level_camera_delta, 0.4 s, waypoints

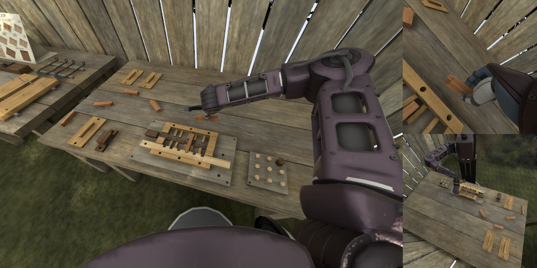R 26 438 404, 0 100 0, 8 0 100, 15, tips 12 25 104, 20 52 106, 5 53 105, -8 34 49, -18 34 44. Base. Camera 537, 0 82 58, 100 0 0

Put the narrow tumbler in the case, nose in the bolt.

R497500474500463500486t501510498i499494498m499495498r499501498l500501499 B500500500
